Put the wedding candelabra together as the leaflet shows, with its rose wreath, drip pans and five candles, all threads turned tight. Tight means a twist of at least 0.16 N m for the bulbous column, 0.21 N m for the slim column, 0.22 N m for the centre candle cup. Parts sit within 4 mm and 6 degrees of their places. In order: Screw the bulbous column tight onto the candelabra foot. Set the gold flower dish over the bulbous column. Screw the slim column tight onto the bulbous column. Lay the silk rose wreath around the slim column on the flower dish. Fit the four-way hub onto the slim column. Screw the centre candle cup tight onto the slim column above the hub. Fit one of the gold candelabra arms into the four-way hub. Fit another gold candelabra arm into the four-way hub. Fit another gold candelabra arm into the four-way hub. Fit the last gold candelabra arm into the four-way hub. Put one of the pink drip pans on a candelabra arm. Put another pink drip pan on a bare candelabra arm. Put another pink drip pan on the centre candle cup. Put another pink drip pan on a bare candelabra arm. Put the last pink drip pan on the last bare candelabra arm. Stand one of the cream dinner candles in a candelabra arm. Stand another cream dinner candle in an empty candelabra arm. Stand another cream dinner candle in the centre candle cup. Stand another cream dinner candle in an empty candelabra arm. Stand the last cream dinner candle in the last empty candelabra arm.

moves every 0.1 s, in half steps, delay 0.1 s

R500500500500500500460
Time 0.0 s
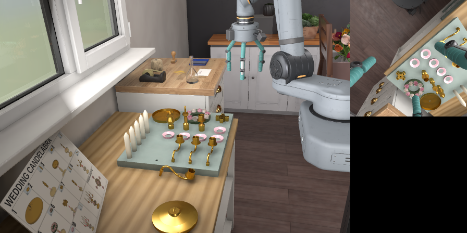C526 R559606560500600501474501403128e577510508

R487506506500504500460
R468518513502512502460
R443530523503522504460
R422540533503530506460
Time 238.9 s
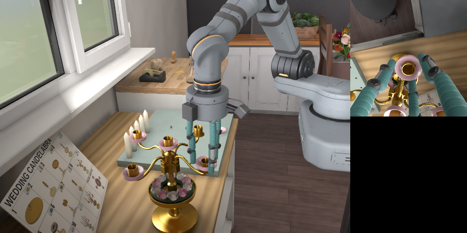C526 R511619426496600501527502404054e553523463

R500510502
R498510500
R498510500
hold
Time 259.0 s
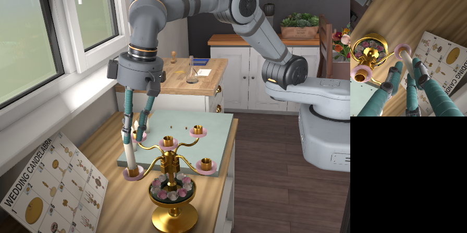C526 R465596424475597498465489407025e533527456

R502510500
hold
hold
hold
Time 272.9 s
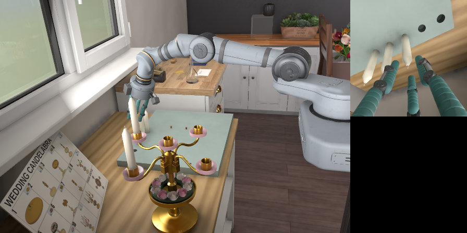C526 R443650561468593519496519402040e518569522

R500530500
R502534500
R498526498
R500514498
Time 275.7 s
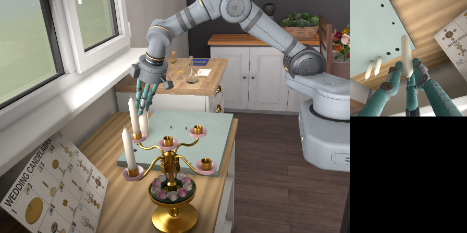C526 R459618516466592519497519402025e539534502

R534438406
R534438406
R534438408
R534440406
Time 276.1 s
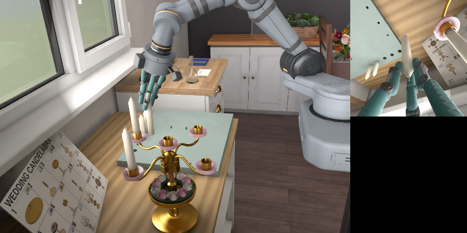C526 R467604495467592519497519402025e548524492

R536438405
R534438406
R533438404
R534438406
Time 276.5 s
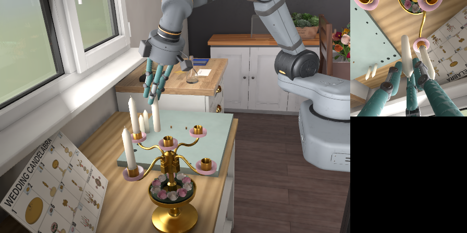C526 R475590475467593518497518402025e553518484

R534438406
R532442410
R525468425
R516496447
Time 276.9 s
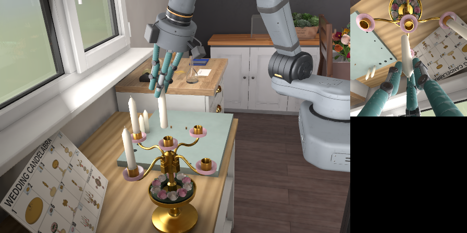C526 R482578455467593518497518402025e556515475

R508518472
R503528491e498514498
R500520500500500500500e498508500
Re500500500
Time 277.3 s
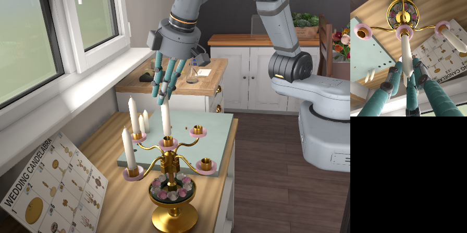C526 R483582450467593519496519402025e555517471

hold
hold
hold
R502504500
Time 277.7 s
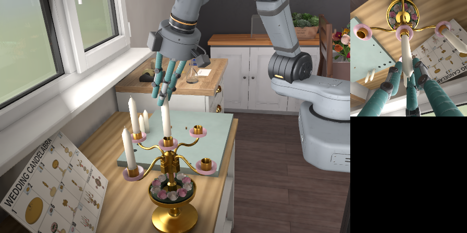C526 R483582450467593519497519402025e555517471

R502508498500500502500
R500510500
R500510502
R500510500
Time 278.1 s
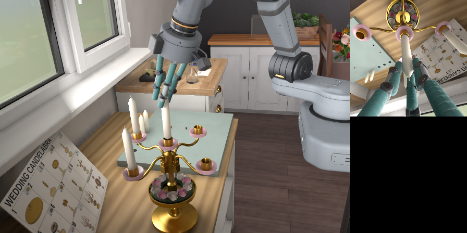C526 R483584450466592519496519402025e555517471

R500510498
R500510500
R500510500
R500508500
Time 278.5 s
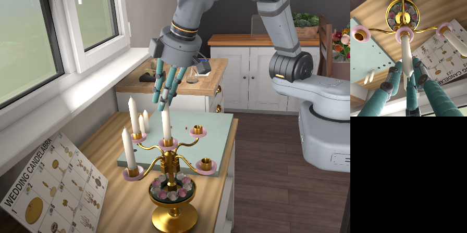C526 R483586450467592519496519402025e555517471

R500508500
R500510500
R500510500
R500510500
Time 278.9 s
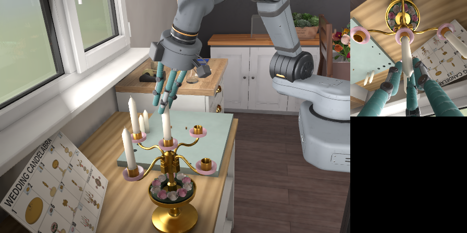C526 R483588450467592519496519402025e555517471

R500510500
R500510500
R500508500
hold
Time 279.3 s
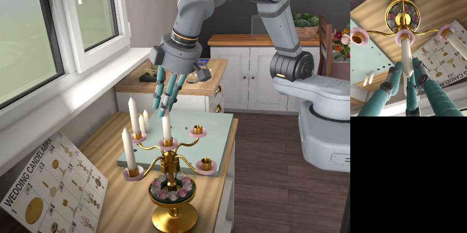C526 R483590450466592519496519402025e555518471

hold
hold
R500502500500500500515
hold
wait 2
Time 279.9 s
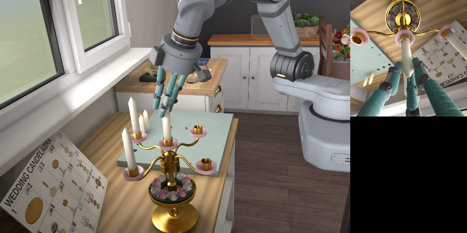C526 R483590450466592519496519402029e555518471

hold
hold
R500488500
R500468500
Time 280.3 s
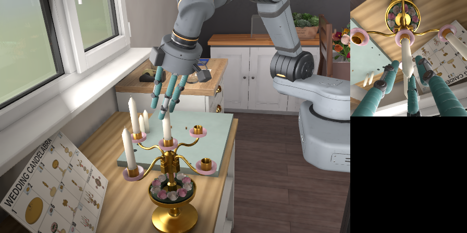C526 R483590450466592519496519402040e555518471

R499450506500502500500
R495438519498506500500
R487462545496514503500
R478514576494524503500
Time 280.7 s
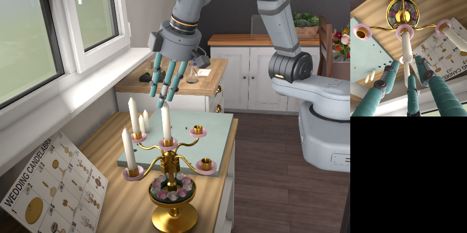C526 R483581452467592519495518402040e556516472

R473550597492530503500
R472560602492530503500
R473560597493530505500
R473560597491532506500e489526544
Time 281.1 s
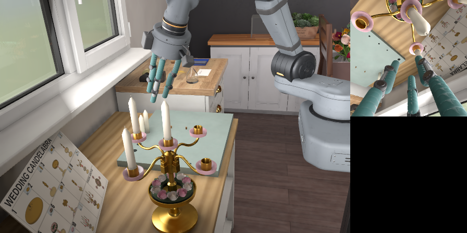C526 R478588471469593521475513404040e554517480

R473560599491532506500
R473560601493530507500
R473562597493530507500
R471562596493530507500
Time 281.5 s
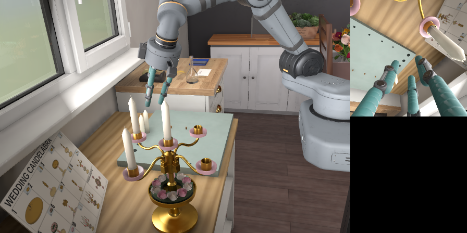C526 R472601493470593523452506412040e550523489

R471560598491530507500
R471560600491530507500
R471560600493530507500
R471560598495530507500
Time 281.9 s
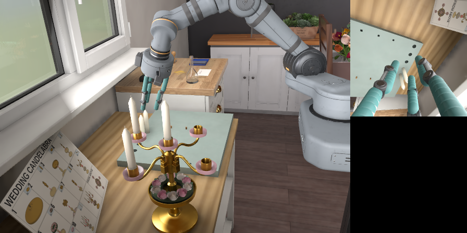C526 R466614514472593524433499426040e543530498

R471560598495530507500
R471560598493530509500
R471560598493532509500
R471560598495530509500
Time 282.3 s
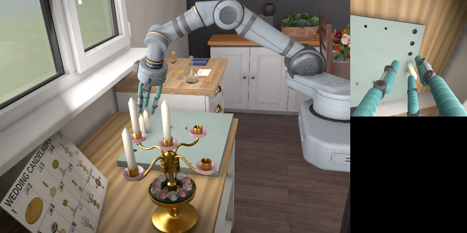C526 R460627536474593525418492443040e535541509

R469560598495530509500
R469560598495530509500
R472556591495528509500
R474554581497524509500
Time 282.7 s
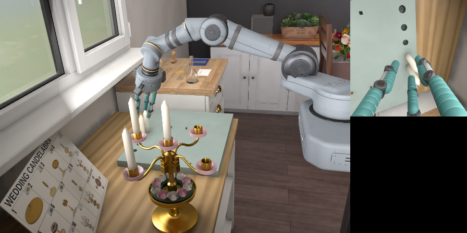C526 R454640558475593527408486464040e526556519

R479546558499518506500
R488538528501510504500
R493526509
hold
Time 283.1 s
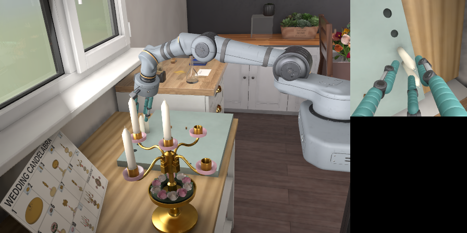C526 R451651571476593527404482478040e520570525

hold
R498500498
hold
hold
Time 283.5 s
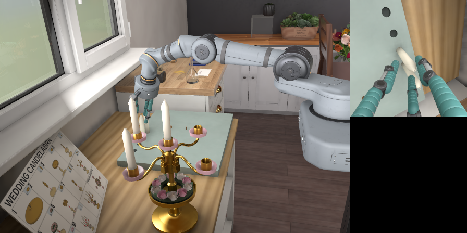C526 R450652571475593528404481478040e520571525

R498516500
R498530500
R498534500
R500528500
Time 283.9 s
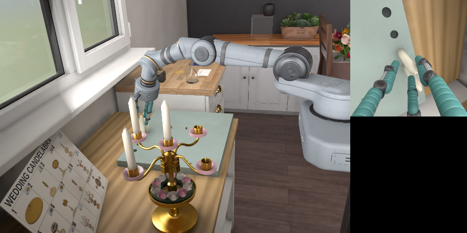C526 R450656571475593528404481478040e520573525

R500516500
hold
hold
hold
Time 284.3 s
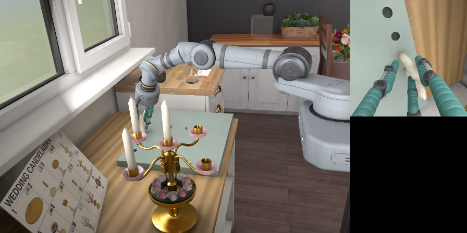C526 R450660571475593528404481478040e519576524

R500500500500500500477
hold
hold
hold
hold
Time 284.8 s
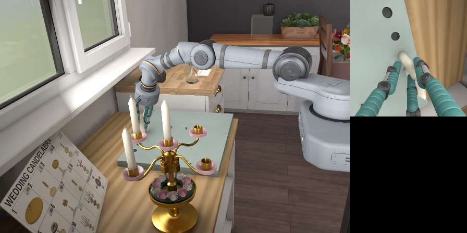C526 R450660571475593528404481478027e519576524

hold
hold
hold
R502488500e504496501
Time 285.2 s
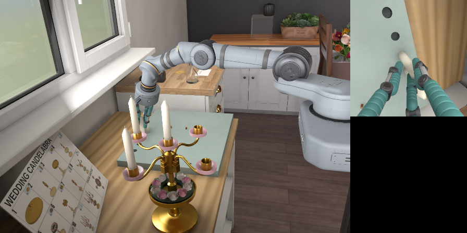C526 R450660571475593528404481478025e519576524

R502466500e506482501
R500444502e504472501
R500434500e504460497
R508430485e511442492
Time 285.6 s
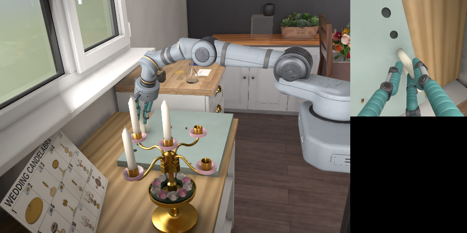C526 R450653571475593528404481478025e520572525

R519426454e529426481
R533426428e542414469
R544440408
R547454397
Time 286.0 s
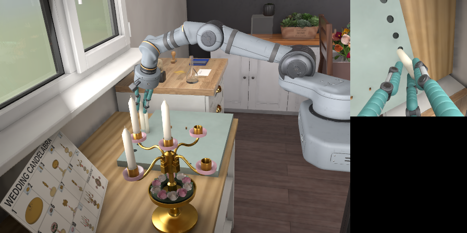C526 R454637562474592529405481477025e526556521

R546458394
R548456393500502498500
R548456395
R548456395
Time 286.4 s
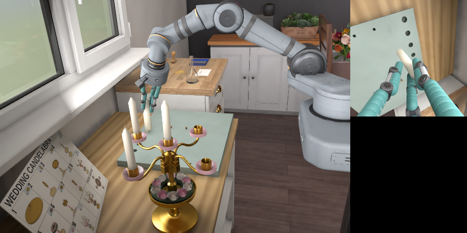C526 R463627540474592529405480478025e538541509

R546458396
R544458396500500498500
R546456396
R546456394
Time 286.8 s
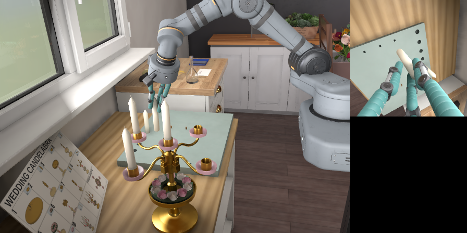C526 R473617517474592529405480478025e548530498

R546456394500500498500
R544456394e531478455
R544456394e528482457
R546456396502500498500e521482456
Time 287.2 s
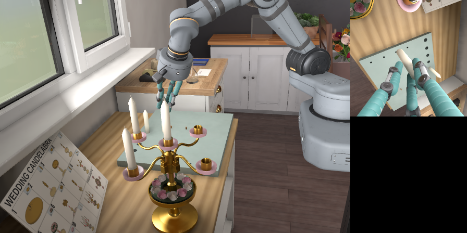C526 R483607494473592529405480478025e557523488

R544456394502500500500e519484456
R544458394
R544456394
R544456394
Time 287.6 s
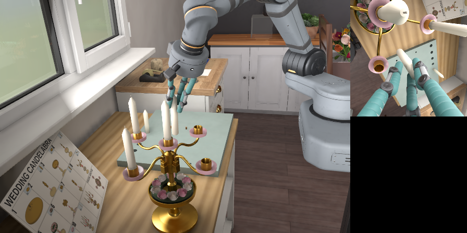C526 R493597471473592530405479477025e562519479

R544456394
R544456394502500500500
R544456394
R544458392
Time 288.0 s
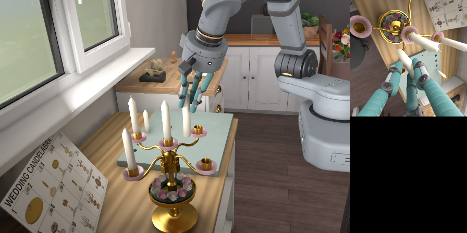C526 R503587448473592530405479477025e563517469

R546460392502500500500
R537486411
R524528444
R510552476
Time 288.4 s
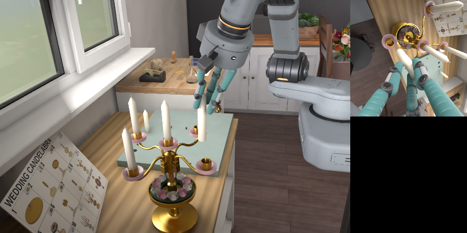C526 R512580427473591531405479477025e561518455

R503548493498500500500
R500530498
R500512498
hold
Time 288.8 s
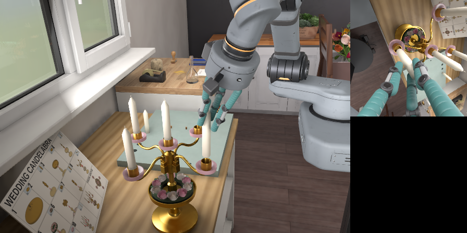C526 R513589423473591531405479477025e561521452

R500500500
hold
R500502500
R500506500498500500500
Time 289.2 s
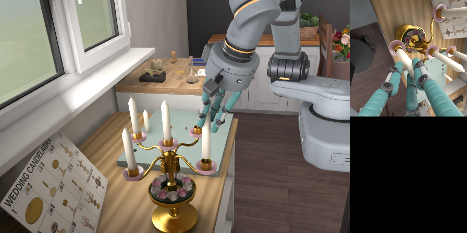C526 R513590423473591530405479478025e561521453

R500510500
R500510502
R498510502
R500510500
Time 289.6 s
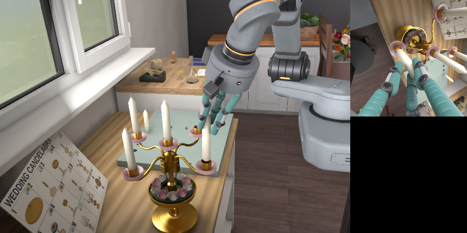C526 R513591424473592530405479478025e561521453

R500510500
R500510500
R500510500
R500510500
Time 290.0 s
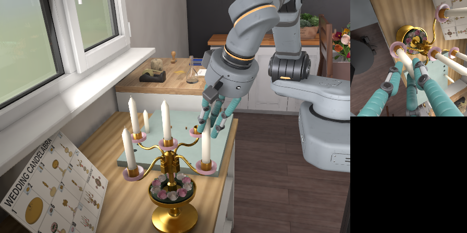C526 R513594424473592530405479478025e561522453

R500510500
R500510500
R500508500
R500508502
